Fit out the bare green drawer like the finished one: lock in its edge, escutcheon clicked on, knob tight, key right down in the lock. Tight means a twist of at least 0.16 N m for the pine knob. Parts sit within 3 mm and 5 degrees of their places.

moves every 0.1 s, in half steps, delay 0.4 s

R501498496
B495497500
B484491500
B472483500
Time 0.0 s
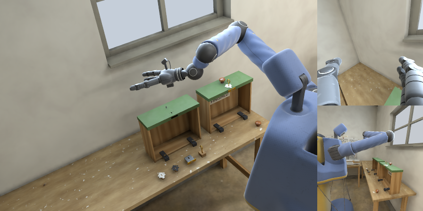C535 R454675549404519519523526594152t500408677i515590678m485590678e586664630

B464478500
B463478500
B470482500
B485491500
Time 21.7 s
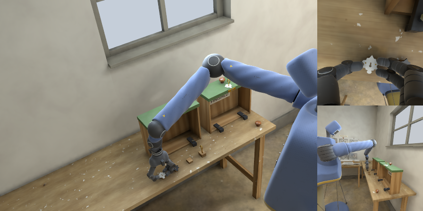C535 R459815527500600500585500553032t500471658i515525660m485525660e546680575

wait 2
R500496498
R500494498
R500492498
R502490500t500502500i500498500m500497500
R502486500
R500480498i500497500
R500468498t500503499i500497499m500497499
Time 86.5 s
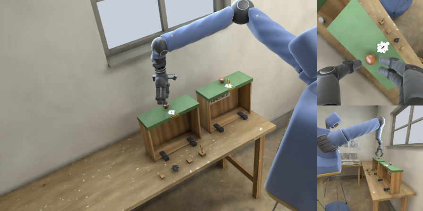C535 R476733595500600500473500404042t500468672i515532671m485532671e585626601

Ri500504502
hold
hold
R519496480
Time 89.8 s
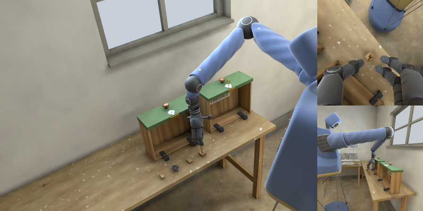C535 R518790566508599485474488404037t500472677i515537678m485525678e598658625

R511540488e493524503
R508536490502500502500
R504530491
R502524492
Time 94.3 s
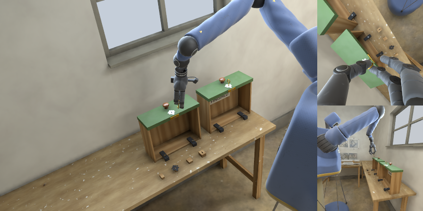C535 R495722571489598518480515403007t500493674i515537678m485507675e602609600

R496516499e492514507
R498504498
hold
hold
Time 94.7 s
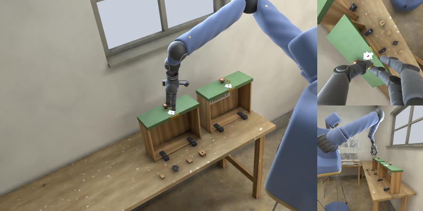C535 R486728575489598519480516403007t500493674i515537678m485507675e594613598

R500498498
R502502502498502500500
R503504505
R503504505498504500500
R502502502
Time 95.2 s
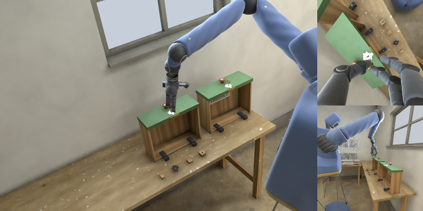C535 R485730576488597519480517403007t500493674i515537678m485507675e593615599

R502504502
R502504502
R502506500
R500506500
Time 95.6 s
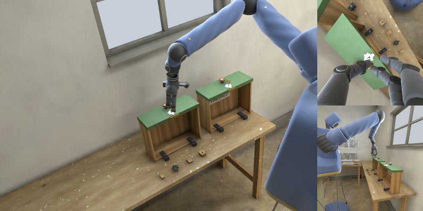C535 R486731577489598518478515404007t500493674i515537678m485507675e593616600

R500504498
R501502496
R501502496
R500502498
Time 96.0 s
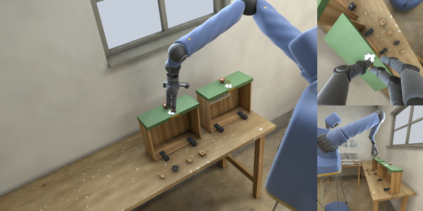C535 R486732578489598518478515404007t500493674i515537678m485507675e593617601

R500504498
R500498498
hold
R498498498t500503498m500495498
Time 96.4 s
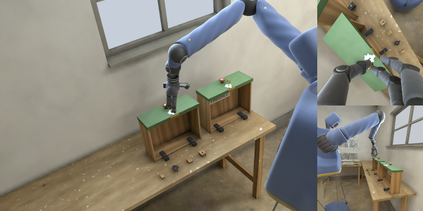C535 R486733578489598518478515404007t500493674i515537678m485507675e593617601

Rt500505497m500492497
Rm500490495
Rt500507497m500487494
Rt500509497m500484492
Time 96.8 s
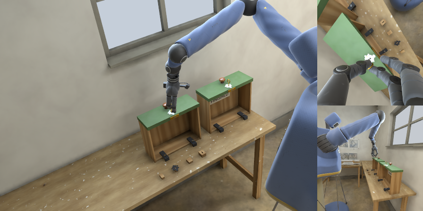C535 R486733578489598518478515404007t500493674i515537678m485507675e593617601

R499492494t500510496m500482490
R500486492
R499484487
R497488485500498498500
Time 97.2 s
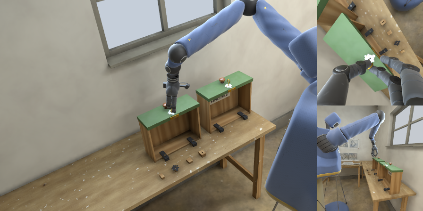C535 R486733578489598518478515404008t500492674i515537678m485507675e593617601

R498492489
hold
hold
hold
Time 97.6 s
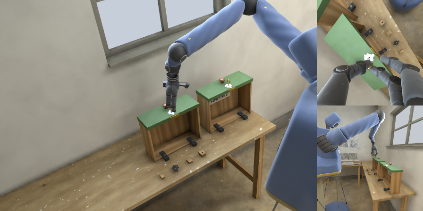C535 R486731577489598518478515404007t500492675i515537678m485507675e593616600

R500500498
R500502500500502500500
R502504502
R503504503500502502500
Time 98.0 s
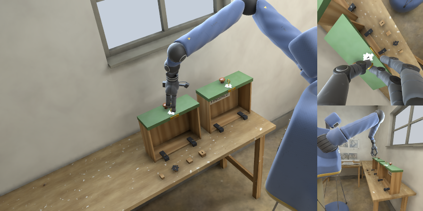C535 R486730576489598518479515403007t500492675i515537678m485507675e593616600

R503504503
R502504500
R500504498
R498504498
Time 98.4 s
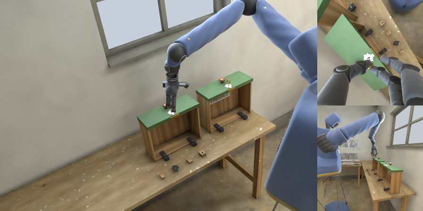C535 R486731577489598518478515404007t500492675i515537678m485507675e593616600

R498502498
R500502498
R501502496
R501502496
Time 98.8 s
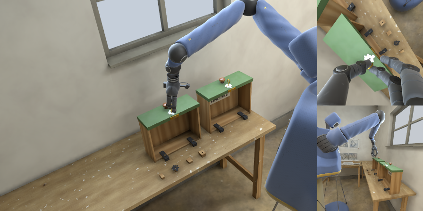C535 R487732578489598518477515404007t500492675i515537678m485507675e593617601

R500504498
R498498498t500503498m500496499
Rt500505497m500494498
Rt500507496m500492497
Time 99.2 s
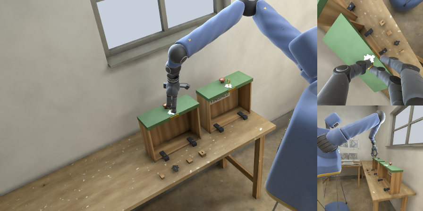C535 R487733577489598518477515404007t500492675i515537678m485507675e593618602

Rt500509496m500489495
Rt500510496m500486494
Rt500511496m500484492
R501496496
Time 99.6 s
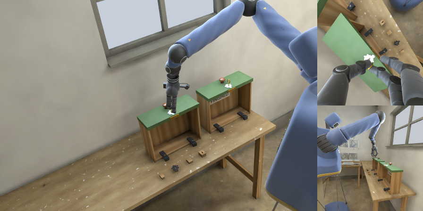C535 R486733578489598518477515404008t500492674i515537678m485507675e593618601

R501490494
R500484492
R497484487500498498500
R497488487
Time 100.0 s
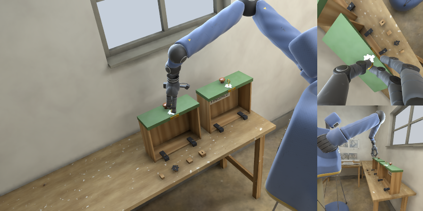C535 R486733578489598518477515404007t500492675i515537678m485507675e593618602

R498492489502498500500
hold
hold
hold
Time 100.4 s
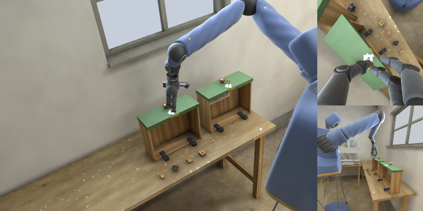C535 R486731576489598518478515404007t500493675i515537678m485507675e593617601

R498500500
R500502502498500500500
R501502504498502500500
R501502506
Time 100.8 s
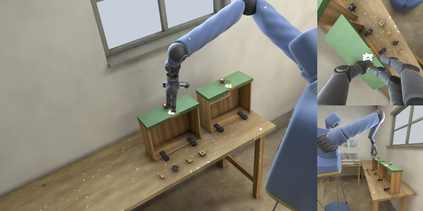C535 R486730576489598518479515404007t500493675i515537678m485507675e593616600

R501504504498502500500
R502506502
R500506500
R500504498
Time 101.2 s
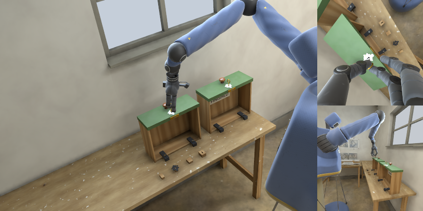C535 R486731577489598517478514404007t500493675i515537678m485507675e593617601

hold
R501500496
R499502496
hold
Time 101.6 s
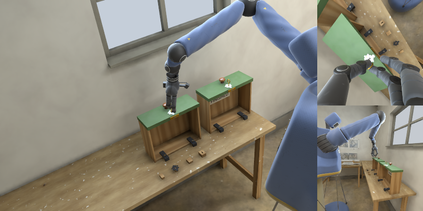C535 R486733578489598516477514404007t500493675i515537678m485507675e593618602

R500498498
R500498498
hold
hold
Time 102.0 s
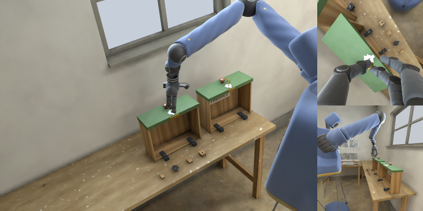C535 R486733578489598516477514404007t500493675i515537678m485507675e593619602

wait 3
R499492496
R500486492
R499484487502498500500
R499486487502496500500
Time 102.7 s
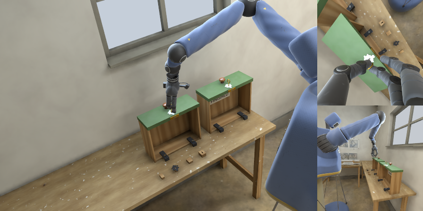C535 R486733578489598516477514404007t500493675i515537678m485507675e593619602

R498490489
hold
hold
R500500498
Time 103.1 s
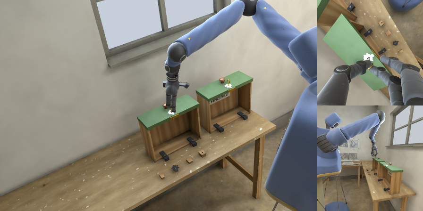C535 R486731576489598517478514403007t500493675i515537678m485507675e593618601

hold
hold
R500498498
R502500502500502500500
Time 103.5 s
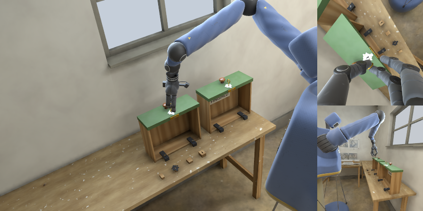C535 R486730576489598517479514403007t500493675i515537678m485507675e593617601

R503502505
R503504505498502500500
R503504505
R502506502
R500504498
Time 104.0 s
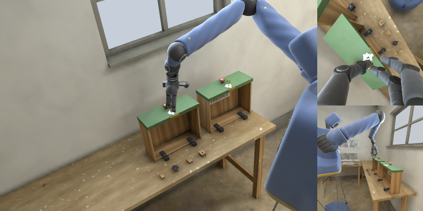C535 R486730576489598517479514403007t500493675i515537678m485507675e593617601

R501502496
R501502496
hold
R498500498
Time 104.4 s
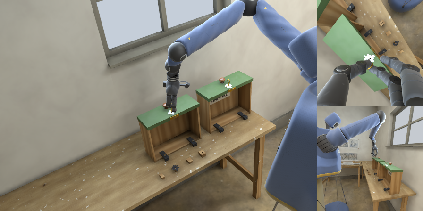C535 R487732578489598516478513403007t500493675i515537678m485507675e594619603

R498500498
R500502498
R501502496
R498502498498500500500
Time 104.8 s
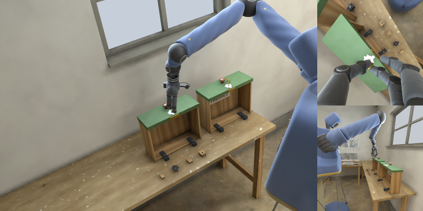C535 R487733578489598516478513403007t500493675i515537678m485507675e594619603

R498502502493500496500
R497502505489500494500
R494502507486500491500
R494502507486500491500
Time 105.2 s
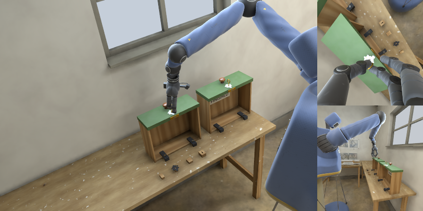C535 R487734578489598516478513403007t500493675i515537678m485507675e593620603

R495500505485500493500
R497500503489500494500
R498502502495498497500
R496506501497498497500
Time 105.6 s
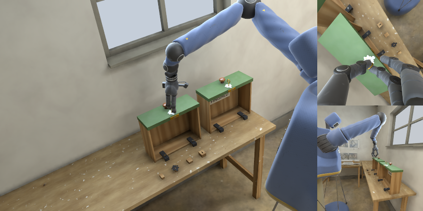C535 R486735579494599508478507403007t500493675i515537678m485507675e593622605

R498506500497498497500
R498504500
hold
R500498498
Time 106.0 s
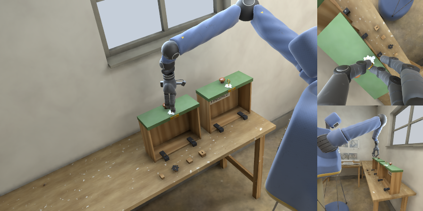C535 R485735580498600500479500402007t500493675i515537678m485507675e592625606

hold
hold
R500500498
R498502498498500500500
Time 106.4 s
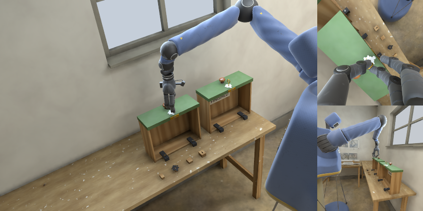C535 R485737581499600498480498402007t500493675i515537678m485507675e591626606

R498504498
R500506498
R500506498e495502497
hold
Rt500502498m500496498
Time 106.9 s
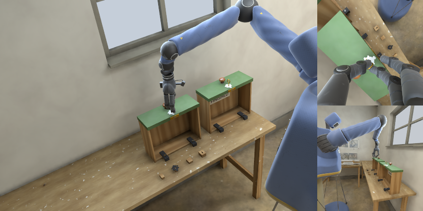C535 R485737581499600498480498402007t500493675i515537678m485507675e591627606

Rt500503497m500493497
Rt500501499m500496499
Rm500498499
hold
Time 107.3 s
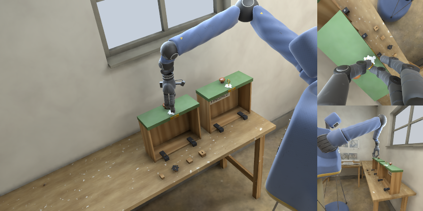C535 R485737581499600498480498402007t500493675i515537678m485507675e591626606

R501500496500508498500m500496498
R499498494500516498500
R499498494500522500500m499496498
R499498496500520500500e497498497
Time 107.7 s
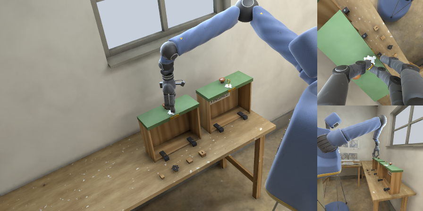C535 R485737581499600498480498402009t500491674i515537678m485508675e591627606

R501498496500512500500
hold
hold
hold
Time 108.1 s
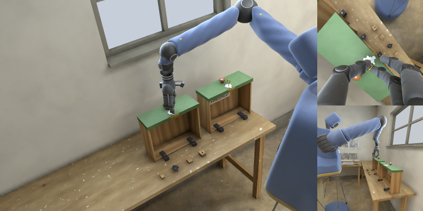C535 R484738581500600498472498404009t500491675i515537678m485509675e590628606

Rt500498500m500501500
hold
Rm500501500
Rt500498500m500501500
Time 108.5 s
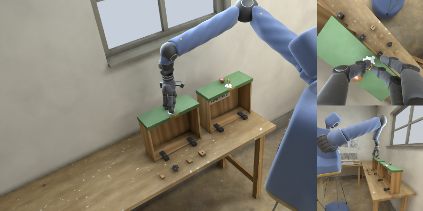C535 R485738581499600498465498406009t500491675i515537678m485509675e590626606

Rm500501500
Rt500498500m500501500
Rm500501500
Rt500498500m500502500
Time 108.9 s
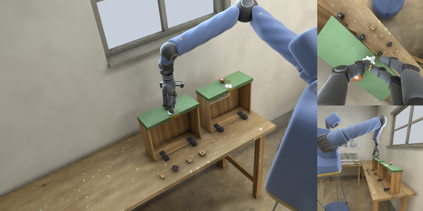C535 R485738581499600498465497406012t500489675i515537678m485510675e590626606

Rm500503501
Rt500498500m500503501
Rt500497500m500503501
Rm500503501
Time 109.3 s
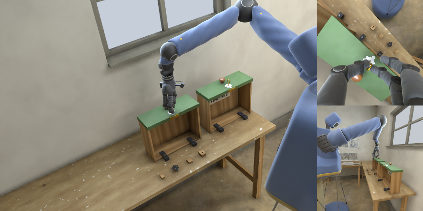C535 R485738581499600498465497406014t500487675i515537678m485511675e590626606

R498498498t500487502m500511502
R498494502495490495500
R495492505488480491500
R495492505
R498496500497494497500t500499500
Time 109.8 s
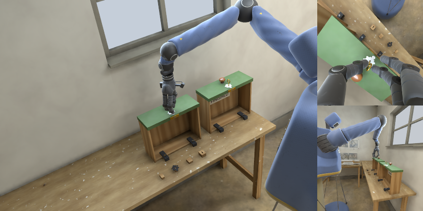C535 R485738581499600498465497406019t500484675i515537678m485514676e590626606

hold
hold
Rt500511500m500489500
Rt500519498m500484497
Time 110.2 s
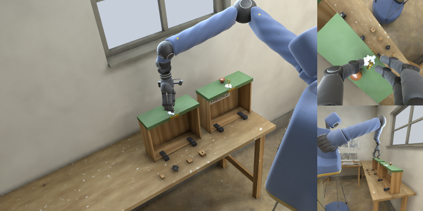C535 R484737582504600492474493404036t500472677i515537678m485524678e588627604

Rt500520497m500484496
Rm500488496
hold
Rt500507498m500489497
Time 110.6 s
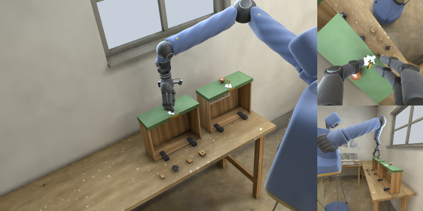C535 R484737582504600492474493404033t500474677i515537678m485523678e588627604

Rt500509496m500485495
Rt500511495m500483493
Rt500512494m500481491
Rt500513493m500480489
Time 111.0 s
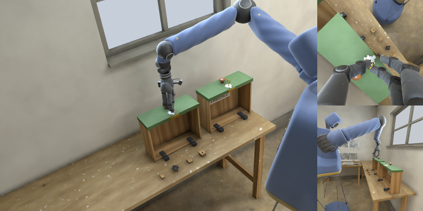C535 R484737582504600492474493404009t500491675i515537678m485509675e588627604

Rt500514492
hold
hold
R503496497503494505500
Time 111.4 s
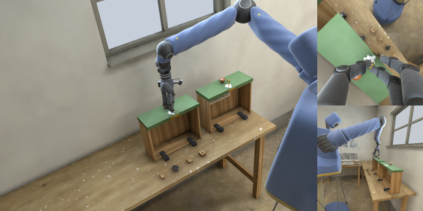C535 R484737582504600492474493404008t500492675i515537678m485507676e588627604

R505496495504488509500
R505494495
R503496497
hold
